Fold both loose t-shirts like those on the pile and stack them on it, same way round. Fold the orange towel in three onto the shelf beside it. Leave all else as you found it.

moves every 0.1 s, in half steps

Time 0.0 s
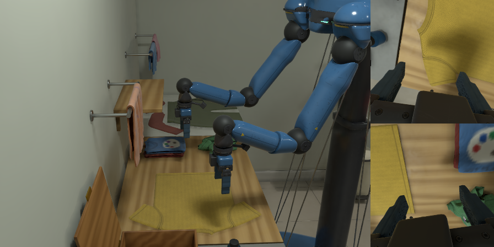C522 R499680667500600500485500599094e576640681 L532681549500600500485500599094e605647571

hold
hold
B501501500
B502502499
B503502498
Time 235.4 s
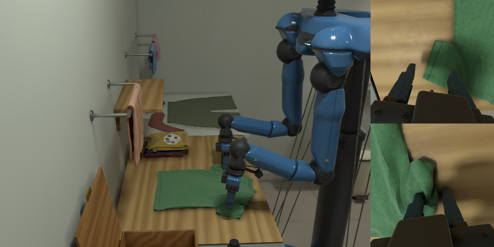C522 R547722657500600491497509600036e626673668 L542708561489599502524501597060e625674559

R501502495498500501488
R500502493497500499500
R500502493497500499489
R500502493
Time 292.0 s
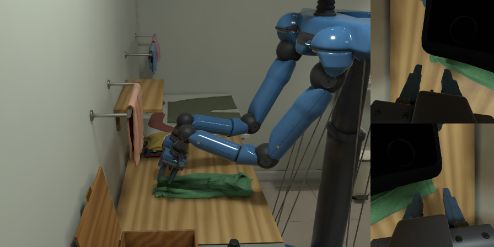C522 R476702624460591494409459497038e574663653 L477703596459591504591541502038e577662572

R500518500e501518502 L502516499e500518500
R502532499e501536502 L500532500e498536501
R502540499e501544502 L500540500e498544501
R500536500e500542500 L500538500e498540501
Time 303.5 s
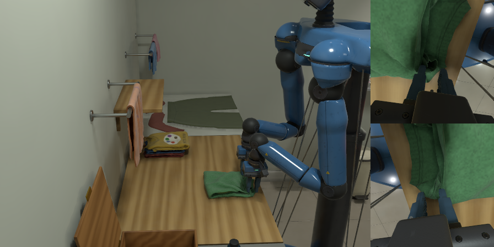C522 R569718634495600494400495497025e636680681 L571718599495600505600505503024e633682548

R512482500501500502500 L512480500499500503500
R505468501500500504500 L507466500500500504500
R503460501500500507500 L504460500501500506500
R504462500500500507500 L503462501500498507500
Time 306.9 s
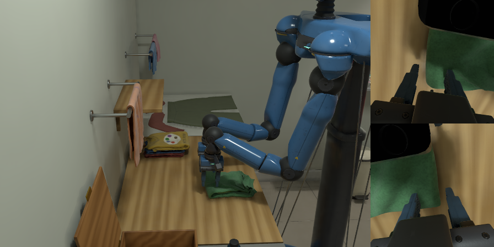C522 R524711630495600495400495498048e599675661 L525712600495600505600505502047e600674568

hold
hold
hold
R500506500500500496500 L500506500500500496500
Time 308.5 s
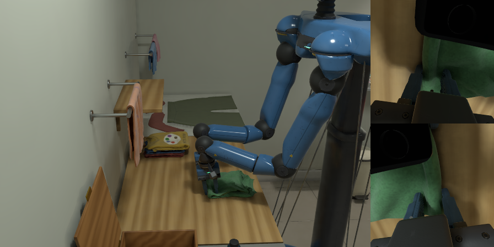C522 R526721630514599495401514497035e592673659 L527721601514599506599486502035e593672569

R506500499501500502490 L507500500501500502490
R507500500500500500490 L507500500500500500490
R507500500500500500494 L507502500500500500495
R509502499 L509502499
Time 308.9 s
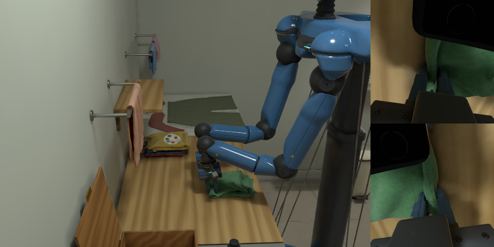C522 R527721630514599496401514497020e593674659 L529721601514599506599486502020e594673569

R512502500500500500492 L510500501500500500491
R510500501 L510500501
R509502499500500500495 L509502499500500500495
R509502499 L509502499
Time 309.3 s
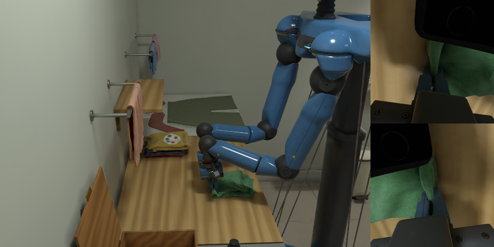C522 R529721630514599496401514497010e595674660 L530721601514599506599486502009e596673569

R510502501500500500495 L509502499500500500495
R508502502500500500495 L507502500500500500495
L507504500
R503504501
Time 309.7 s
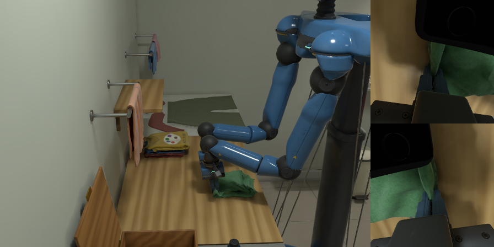C522 R530720630513599495401513497007e596674660 L532720601514599506599486502007e597673568

hold
hold
R508500502499500503500 L509498499499500503500
R515494502500500507500 L516494500498500508500
R520490502500500512500 L521490499500500512500
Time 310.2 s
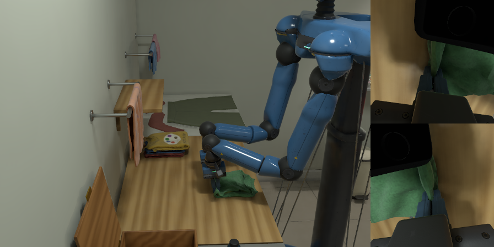C522 R532719630511599495401511497007e599675661 L533720601511599505599489502007e600674568

R524488502501500513500 L523486500501500513500
R523484500499500514500 L523484500499500514500
R522480501499500514500 L522480498499500517500
R522476501499500517500 L521476499499500517500
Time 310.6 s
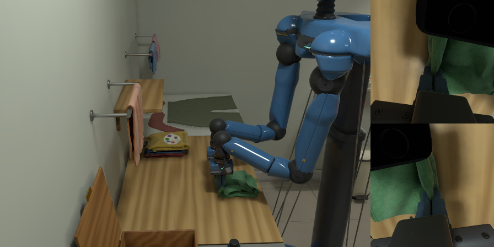C522 R537716630500600495400500497007e608676664 L538716601499600505600501502007e609676565

R522474501500500519500 L522474501500500519500
R522470501501500521500 L520470502501500521500
R519466500499500522500 L518466499499500522500
R514464501497500523500 L513464499500500523500
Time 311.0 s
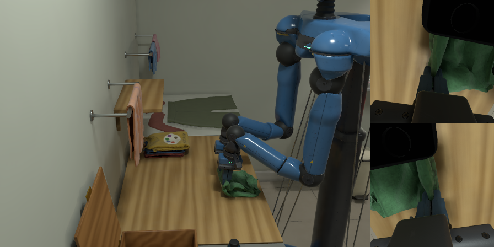C522 R541709630484599494401484497007e618677669 L542709601484599505599516502007e617677560

R510462501500500523500 L510462501500500523500
R504460500501500525500 L505460501500500523500
R499456498499502526500 L500456500499500526500
R495452499499500526500 L493450500499498526500
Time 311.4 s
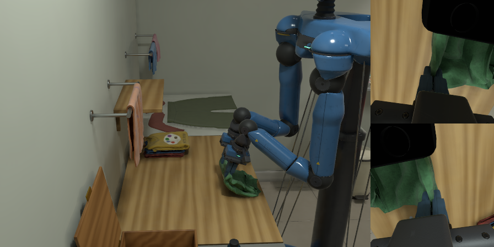C522 R542700630466594494406466498007e624676673 L543700601466594505594534502007e624676556

R491448501499500526500 L490448499499500526500
R486444499499500526500 L486444499499500526500
R483440499499500526500 L484442500499500526500
R481440500499500526500 L481440500499500526500
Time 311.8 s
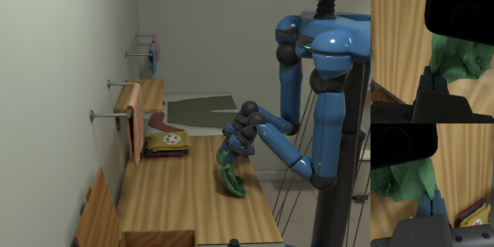C522 R539688630448585494415448498007e626675676 L540688601448585504585552502007e625676554

R481440500499500526500 L478440499499500526500
R478442499499500526500 L478442499499500526500
R477444500498500524500 L478444499498500524500
R474448499500500523500 L474448499500500523500
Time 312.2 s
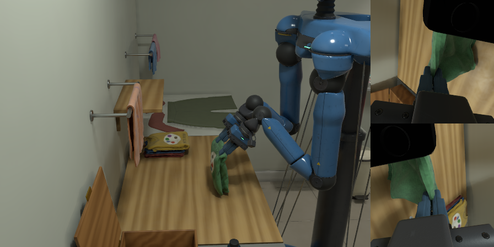C522 R536676630435575493425434498007e626675676 L536676601435576504576565502007e625676555

R471452499500500523500 L469452500500500523500
R467454499499500522500 L467454499499500522500
R465456500499500522500 L467456499499500522500
R465460500500500519500 L465460500500500519500
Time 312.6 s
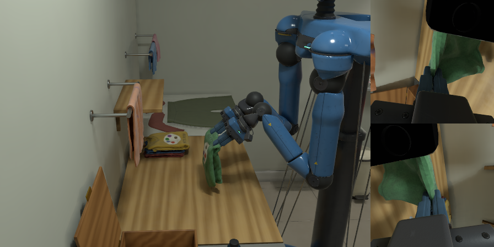C522 R528665630422562493438422498007e624676674 L529665601422562503562578501007e622676557

R467464499500500516500 L467464499499500517500
R468468498500500516500 L468468498500500516500
R471470499499500514500 L469472500499500514500
R474474499498500513500 L474476499501500513500
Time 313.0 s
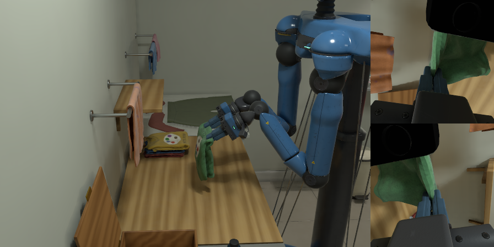C522 R521657630415553493447415498007e620676671 L521658600415553503553585501007e620677559

R477480500500500512500 L478478499500500512500
R488488500 L488488500
hold
hold
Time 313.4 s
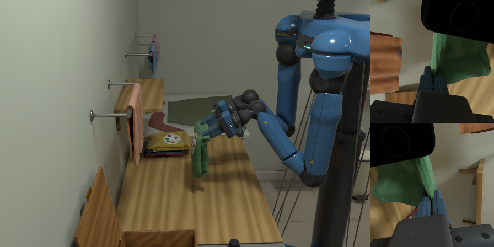C522 R517655630413549493451413498007e619676670 L518655600413549503549587501007e618677560

L502498499
hold
R500500500 B500497500
B499490500
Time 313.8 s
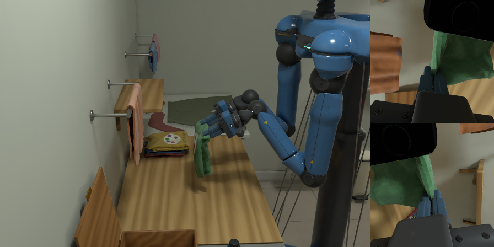C522 R518655630413549493451413498007e619676671 L518655600413549503549587501007e618677560

B499480499
B498470499
B497461498
B497455498
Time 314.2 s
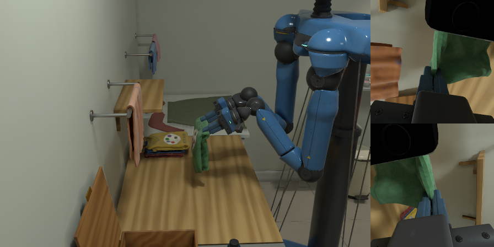C522 R518655639413549493451413498007e620676683 L519655610413549504549587501007e619677573

B497451498
B497449498
B496449498
B497452499
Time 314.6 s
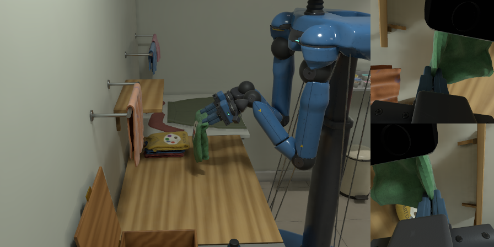C522 R519655663413549493451413499007e621676705 L519655634413549504549587500007e619677595

B497456499
B497462498
L500500496501500502500 B498469498
B499479499
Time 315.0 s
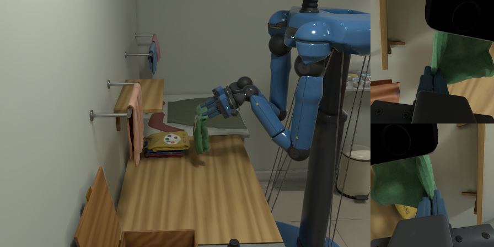C522 R520655684413549494451413499007e622676723 L520655655413548504548587500007e620677612

B499489500
hold
hold
hold
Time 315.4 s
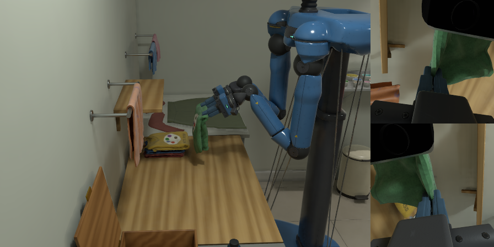C522 R520655687413549494451413499007e622676725 L520655657413548504548588500007e620677615

hold
hold
hold
hold
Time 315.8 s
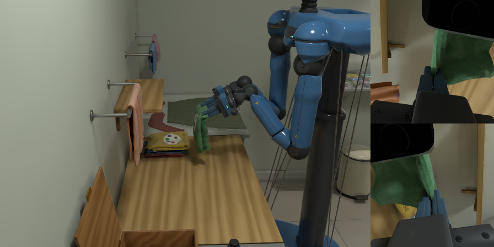C522 R520655687413549494451413499007e622676725 L520655657413548505548588500007e620677615

hold
hold
hold
hold
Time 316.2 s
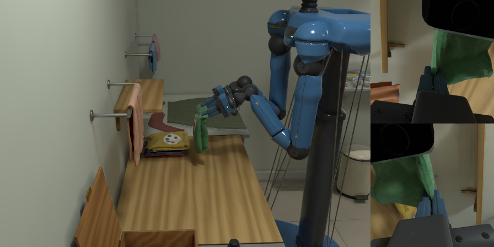C522 R520655686413549494451413499007e622676725 L520655657413548505548588501007e620677615

hold
hold
hold
hold
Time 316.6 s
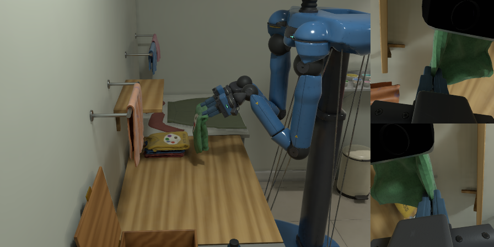C522 R520655686413549494451413499007e622676725 L520655657413548505548588500007e620677615

hold
R497498511499500503500 L497498511499500503500
R495498522500500504500 L495498522500500504500
R491496531500500504500 L493496530501500506500
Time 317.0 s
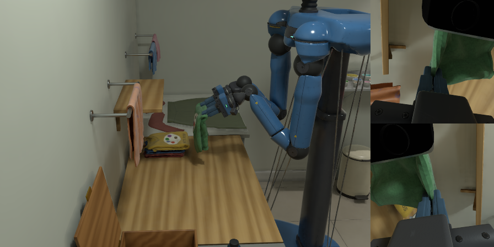C522 R519655689412547494452412499007e624676726 L520655659412547505547588501007e619677616

R487496533500500507500 L490496534500500507500
R487496536499500510500 L485496537500500507500
R484496540499500510500 L482496539499498510500
R481496542499500510500 L481494542499498510500
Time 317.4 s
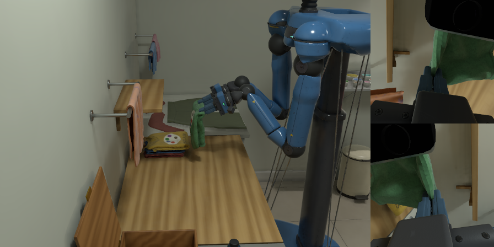C522 R516654697410542493458409499007e628676727 L516654667409542504542591501007e616676619

R476496542499498510500 L479494543499500510500
R472496543500498512500 L475494543500500512500
R470496544500500512500 L472496543500500512500
R469496542500500512500 L468496540500500512500
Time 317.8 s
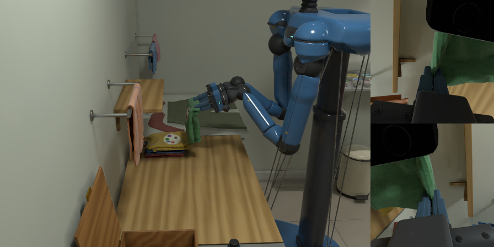C522 R510653706407535492465406499007e630676725 L511653677406534503534594500007e611676625

R465496540501500513500 L465496540501500513500
R462496534499500514500 L463496536501500513500
R460496534499500514500 L460496534499500514500
R455496534500500516500 L454496532500500516500
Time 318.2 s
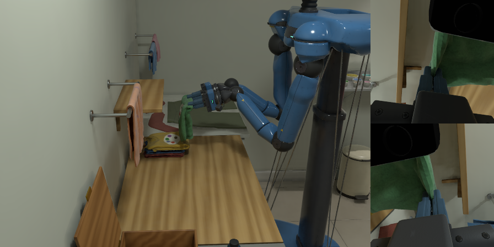C522 R502652714404526492474403499007e628676723 L502652685403525503525597501007e607674630

R451496532500502516500 L451498532500500516500
R448498529500502516500 L448498529499500514500
R446500526500500516500 L446498526499500514500
R445500521499500514500 L447498520500500516500
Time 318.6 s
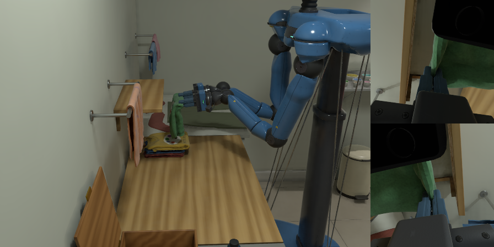C522 R490652721401514492486401499007e621677723 L491652692401514502514599500007e600672636

R448498518499500514500 L448500515499500514500
R452498510499500514500 L449500508499502514500
R455498504498500513500 L453498503500502512500
R458498500499500510500 L458498500499500510500
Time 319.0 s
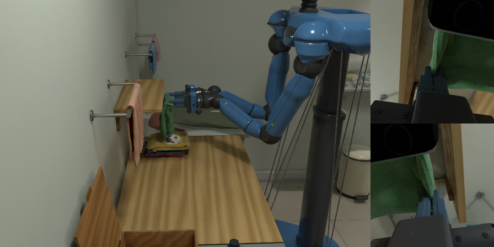C522 R479652723400504492496400500007e612676723 L479652694400504503504600500006e594669639

R461500498500500507500 L462498499501500509500
R465500500500500507500 L467500499500500507500
R469500500500502507500 L468500498500500507500
R474500499 L474500499
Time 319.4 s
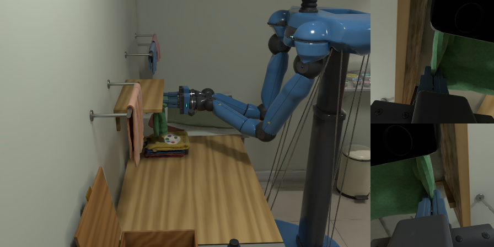C522 R471652723400499492501400501007e605676723 L472652694400499503499600500006e590667641

R478500499500500504500 L480500498500500504500
L490498499
L497500499
R502498499
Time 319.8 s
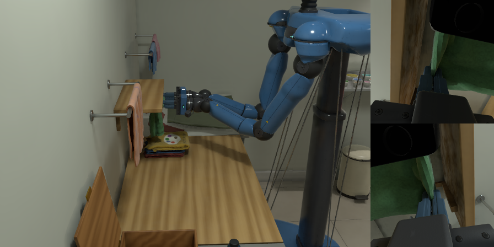C522 R467652723400497492503400501007e603675723 L468652694400496502496600500006e588666642

hold
hold
hold
hold
